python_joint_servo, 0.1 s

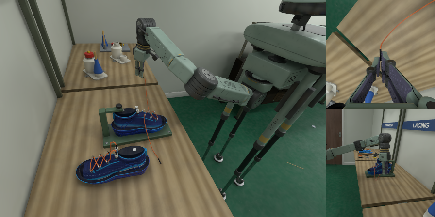R joints -2 108 75 80 76 98 147, 655 -394 163, 5 -15 -99, 76 65 -6, 3. Torso joints 602. Base. Camera 960 341 577, -43 -64 -64, -87 48 10
arm.servo_j([-0.035, 1.883, 1.307, 1.398, 1.327, 1.712, 2.558])
arm.gripper.move(0.003)
torso.move(0.602)
base.move(0.000, 0.000, 0.000)

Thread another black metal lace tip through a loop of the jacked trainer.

arm.servo_j([-0.030, 1.827, 1.390, 1.429, 1.355, 1.713, 2.564])
arm.gripper.move(0.000)
